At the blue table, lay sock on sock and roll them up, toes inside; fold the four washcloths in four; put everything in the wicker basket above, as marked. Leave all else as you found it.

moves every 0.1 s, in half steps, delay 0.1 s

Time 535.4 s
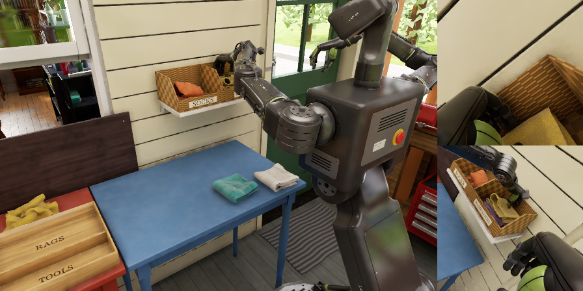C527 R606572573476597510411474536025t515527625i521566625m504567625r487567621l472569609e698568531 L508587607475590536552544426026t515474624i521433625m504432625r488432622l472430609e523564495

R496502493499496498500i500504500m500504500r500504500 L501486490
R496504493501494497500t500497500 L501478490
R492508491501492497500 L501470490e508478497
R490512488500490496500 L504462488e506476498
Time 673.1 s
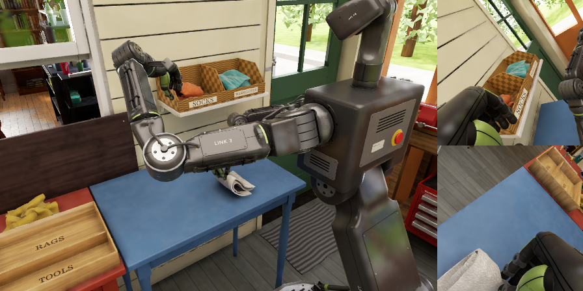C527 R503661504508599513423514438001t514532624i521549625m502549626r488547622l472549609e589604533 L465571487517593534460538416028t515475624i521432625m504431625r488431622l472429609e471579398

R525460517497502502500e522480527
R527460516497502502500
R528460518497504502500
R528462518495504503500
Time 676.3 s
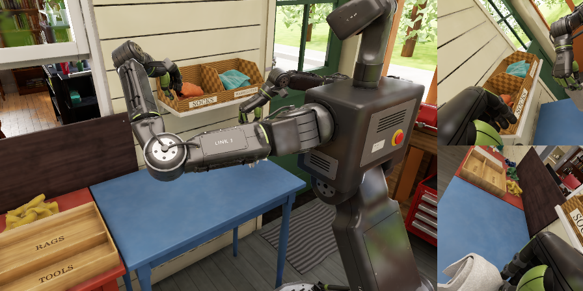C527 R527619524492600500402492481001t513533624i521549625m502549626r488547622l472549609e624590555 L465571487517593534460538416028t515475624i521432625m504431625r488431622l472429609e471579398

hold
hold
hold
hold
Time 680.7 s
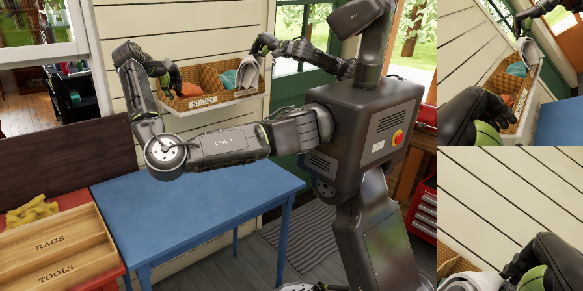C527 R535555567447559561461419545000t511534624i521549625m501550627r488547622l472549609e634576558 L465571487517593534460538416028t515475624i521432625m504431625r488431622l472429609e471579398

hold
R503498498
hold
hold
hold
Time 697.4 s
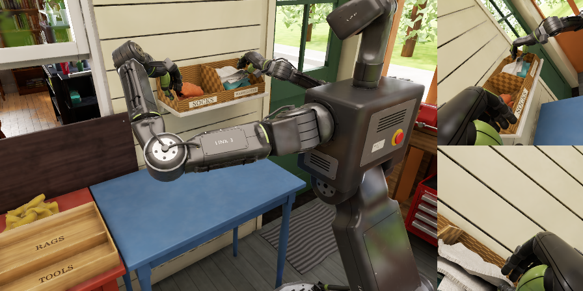C527 R525576587451558565465418546007t515534624i521557626m504555625r488555622l473559609e628600553 L465571487517593534461538416028t515475624i521432625m504431625r488431622l472429609e471579398

Rt500504500i500495500m500495500r500494499l500495500
Rt500505500i500494500m500495500r500494499l500495500
Rt500505500i500494499m500495500l500495500
Rt500507499i500493498l500495500
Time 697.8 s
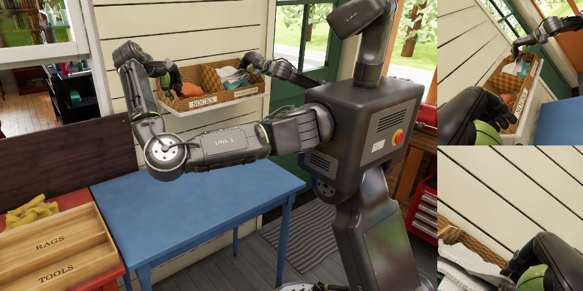C527 R525576587451558565465418546000t515536625i521552626m503550626r488548621l472553609e628600553 L465571487517593534461538416028t515475624i521432625m504431625r488431622l472429609e471579398

Rt501509497m501497498l500496500
Rt502522492i499488495m501493496
Rt503532485i498482492m501490494
Rt504535483i497480491m501489494
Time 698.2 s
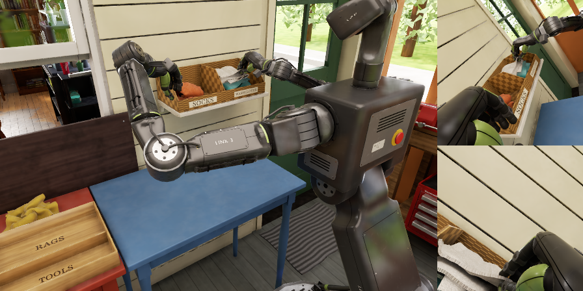C527 R525576587451558565465418546000t515537625i521551626m503550626r488547621l472549609e628600553 L465571487517593534461538416028t515475624i521432625m504431625r488431622l472429609e471579398

hold
Rt504532484
hold
R504496500
Rt505531485i497483492
hold
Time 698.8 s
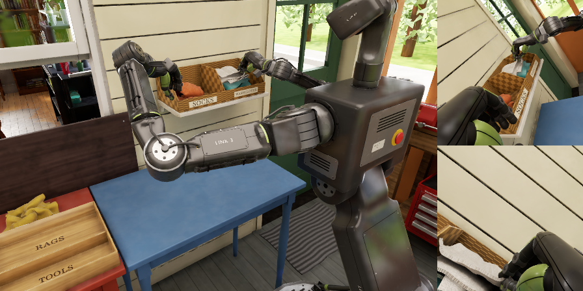C527 R525575587451558565465418546000t514540624i521549625m503549626r488547621l472549609e628600553 L465571487517593534461538416028t515475624i521432625m504431625r488431622l472429609e471579398

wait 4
R506498501500498500500
R509496504500496500500
R513496506500492500500
R515496505501488502500
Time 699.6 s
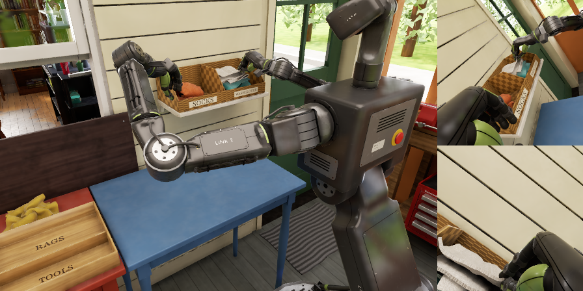C527 R526575588450558565465418545000t513540624i521549625m503549626r488547621l472549609e629599554 L465571487517593534461538416028t515475624i521432625m504431625r488431622l472429609e471579398

R516496506501488502500
R517496508500488500500
R517498508500488500500
R515498509500486500500
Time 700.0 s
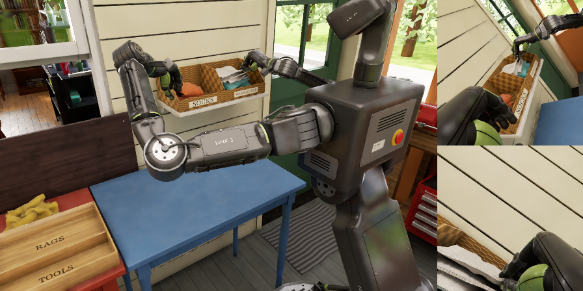C527 R528575589444557560461418542000t513540624i521549625m503549626r488547621l472549609e635599554 L465571487517593534461538416028t515475624i521432625m504431625r488431622l472429609e471579398

R515498509500486500500e531488504
R514498510499488503500e525488503
R512498507499492503500
R508498505500494500500
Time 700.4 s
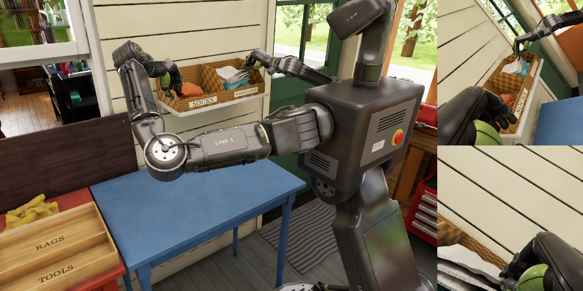C527 R531575591439557555457418538000t513540624i521549625m503549626r488547621l472549609e642597555 L465571487517593534461538416028t515475624i521432625m504431625r488431622l472429609e471579398

hold
hold
hold
hold
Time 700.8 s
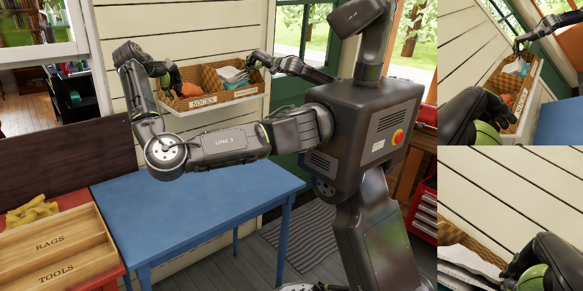C527 R531575592437557553456418537000t513540624i521549625m503549626r488547621l472549609e644596555 L465571487517593534461538416028t515475624i521432625m504431625r488431622l472429609e471579398

hold
hold
hold
hold
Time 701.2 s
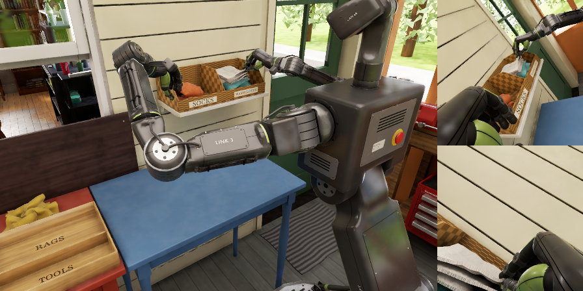C527 R531575592437557553456418537000t513541624i521549625m503549626r488547621l472549609e644596555 L465571487517593534461538416028t515475624i521432625m504431625r488431622l472429609e471579398

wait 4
R503498498t505523490i499488495m501495497r499503501l499503500
R505498497500502500500t503505497i500503499m501507499r499511501l498513501
Rt501488500i499515501m500520502r500515501l499519501
R502496496t501484501i499517501m501515500r500517500l501515500
R502496496500502500500t501483501i499516499m500512499r501510499l501507499
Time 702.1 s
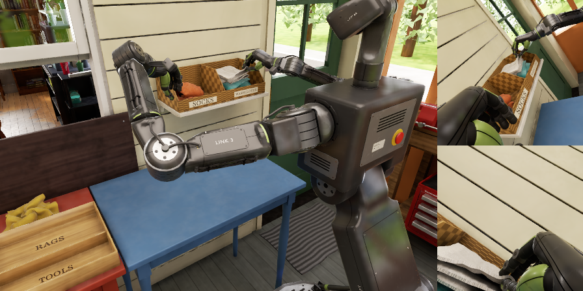C527 R531575592438557553456418537003t514539623i522555626m504558626r487557622l470561610e643596555 L465571487517593534461538416028t515475624i521432625m504431625r488431622l472429609e471579398

Rt500493500i500507499m500504499r500506499l501504499
R503498498
Rt500501500l501502500
Ri500499500m500499500
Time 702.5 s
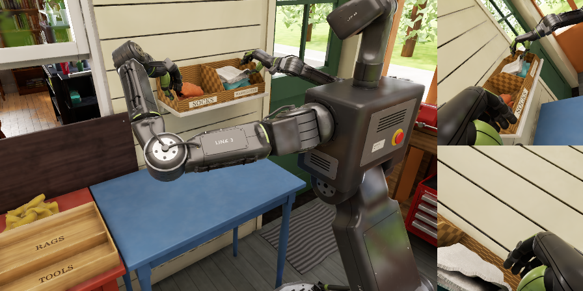C527 R531575591438557554457418538028t515525624i521568625m504568625r487569621l473571609e643597555 L465571487517593534461538416028t515475624i521432625m504431625r488431622l472429609e471579398

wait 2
R507498496
R510498494498502501500
R512496490
R513496487500502500500
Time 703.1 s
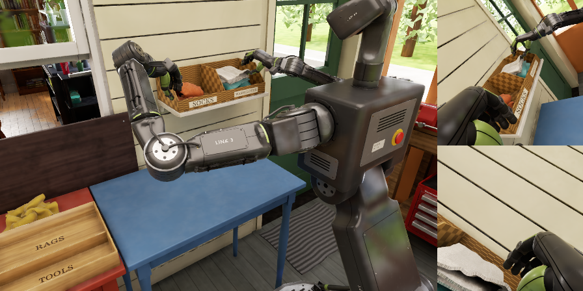C527 R532575590439558554457418538028t515525624i521568625m504568625r487569621l473571609e643597555 L465571487517593534461538416028t515475624i521432625m504431625r488431622l472429609e471579398

R515498486
R515498486500502500500
R515496483
R515496483499500498500
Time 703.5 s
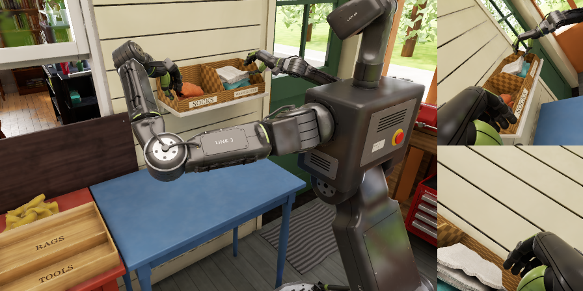C527 R534575587439557555458418539028t515525624i521568625m504568625r487569621l473571609e645597555 L465571487517593534461538416028t515475624i521432625m504431625r488431622l472429609e471579398

R514494484
R513492487
R511494488
R509496492497500499500
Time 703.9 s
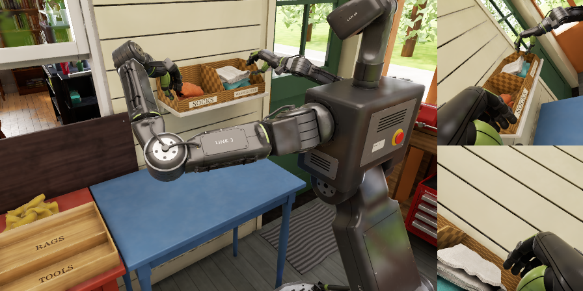C527 R537574584440558555457419539028t515525624i521568625m504568625r487569621l473571609e647597555 L465571487517593534461538416028t515475624i521432625m504431625r488431622l472429609e471579398

hold
R504498500500500500500
hold
hold
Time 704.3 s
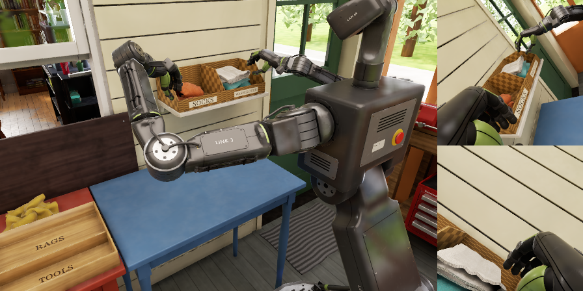C527 R537574584440559554457419540028t515525624i521568625m504568625r487569621l473571609e647597555 L465571487517593534461538416028t515475624i521432625m504431625r488431622l472429609e471579398

R507496496t500494500i500507500m500507500r500507500l500507500 Lt500506500i500493500m500494500r500493500l500494500
R510494494499498498500t500482500i500518500m500515500r500513501l500518500 Lt500518500i500481500m500482500r500486500l500482500
R515490490497496495500t500472500i500529500m500523501r500522501l499525496 Lt500528500i500471500m500473500r500476500l498474496
R521486484496494493500t500470499i500527500m500527501r500526501l500523493 L505496497t500530498i500473499m500477501r500474500l500478494
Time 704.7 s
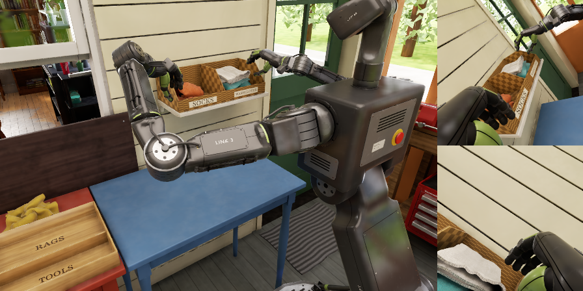C527 R538573583440560553455420540052t515514625i521581626m504579626r487579622l472585610e648596555 L465571487517593534461538416053t515487625i521418626m504418625r488420622l472415610e471579398

R528484480495490492500m500522499r500520499 L507496496t500520498m500481500r500480499l500486494
R533482477492488491500i500507498m500513498r500512499l500507496 L507498496i500494499l501493496
R539482475491488489500t500497499i500503499r500507499l500503498 L507498496i500497499m500494499r500494499l500497498
R542484476490488488500m500502500e541458498 Lt500501500
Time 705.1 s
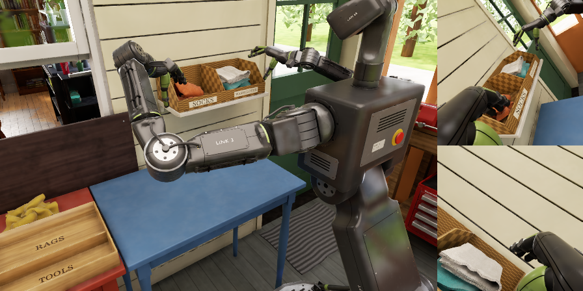C527 R545570577441567544446426540096t515488623i521603625m504606625r487605622l472602604e656589555 L466571487517593534461538416096t515512623i521396625m504395626r488395622l473398603e471579397

R542486476490488488500 L505496497
R543488478492486488500 L506498494
R544494479492486488500 L506498494
R544496479493488485500 L507496496
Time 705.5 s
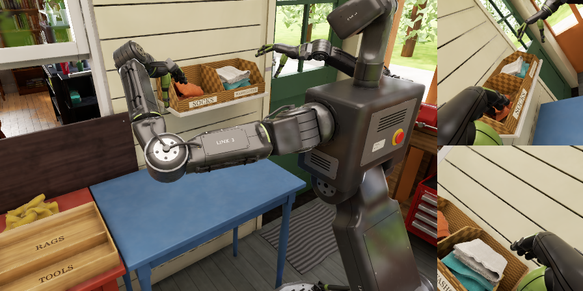C527 R554568572444575534435434539096t515488623i521606624m504607625r487606622l473602604e665582554 L466571486517593534461538416096t515512623i521395624m504394625r487394621l473398604e471578395

R545496481493488485500 L507496496
R544496484493488485500 L507498496
R545498485493488485500 L507498496
R548498486493488485500 L506498494
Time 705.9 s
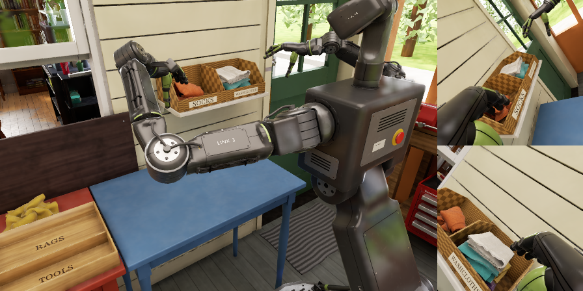C527 R563568568450583526425444535096t515488623i521606624m504606625r487606622l473602604e673578551 L467571485517593534461538416096t515512623i521394624m504394625r487394621l473398604e472578394

R549500488493488485500 L506498494
R550500489494486487500 L507496496499502503500
R548500490494486487500 L505496497
R550502492493488485500 L505498497500500500500
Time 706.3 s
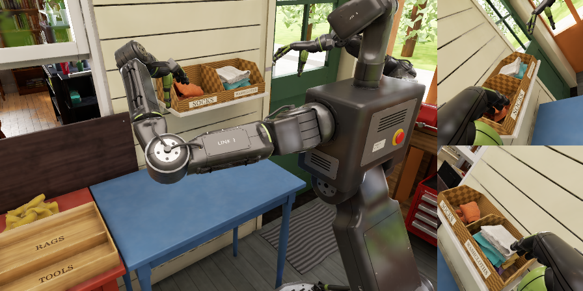C527 R574569566457589518416454530096t515488623i521606624m504606625r487606622l473602603e681576547 L468570484516593534460537416096t515512623i521394624m504394625r488394621l473398604e472578394

R547504492494488487500 L504498495
R543504494494490490500 L504498495
R536504496494492490500 L504498495
R529502498497494492500 L505498497
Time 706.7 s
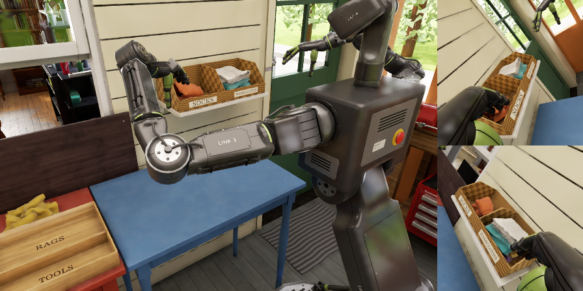C527 R582570564463592511411462525096t515488623i521606624m504606625r487606622l473602603e685575544 L468570484516593534460537416096t515512623i521394624m504394625r488394621l473398604e472578393

R521502499498496494500 L503498498
R515502498498496497500 L503498498
R508500497499498498500
hold
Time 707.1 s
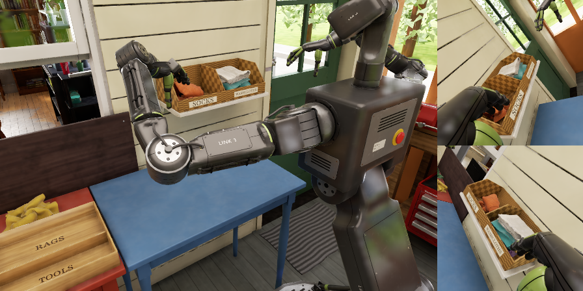C527 R586571564467594508409466523096t515488623i521606624m504606625r487606622l472602603e687575543 L468570484516593534460537416096t515512623i521394624m504394625r488394621l473398603e472578393

hold
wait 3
R501498497
hold
hold
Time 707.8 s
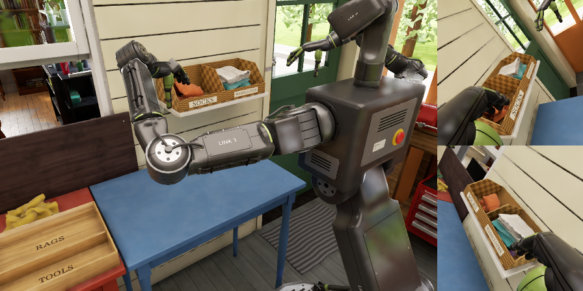C527 R586571564467594509409466523096t515488623i521606624m504606625r487606622l472603603e687575543 L468570484516593534460537416096t515512623i521394624m504394625r488394621l472397603e472578393

hold
hold
hold
hold
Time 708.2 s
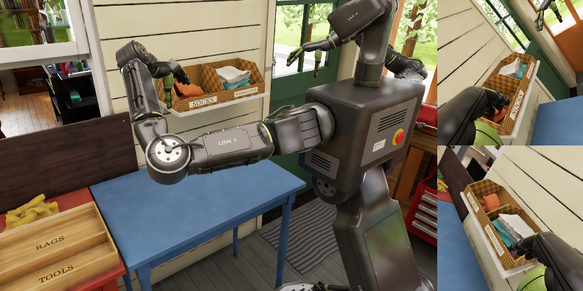C527 R586571564467594509409466523096t515488623i521606624m504606625r487606622l472603603e686575543 L468570484516593534460537416096t515512623i521394624m504394625r488394621l472397603e472578393

hold
hold
hold
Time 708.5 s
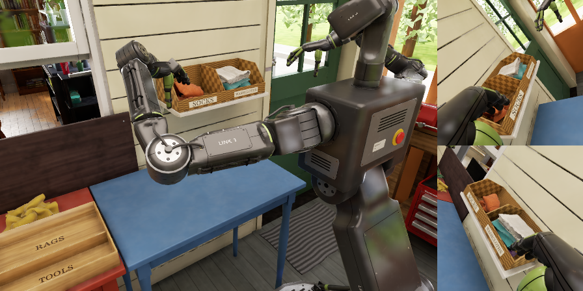C527 R586571564467594509409466523096t515488623i521606624m504606625r487606622l472603603e686575543 L468570484516593534460537416096t515512623i521394624m504394625r488394621l472397603e472578393

hold
hold
hold
hold
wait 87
done
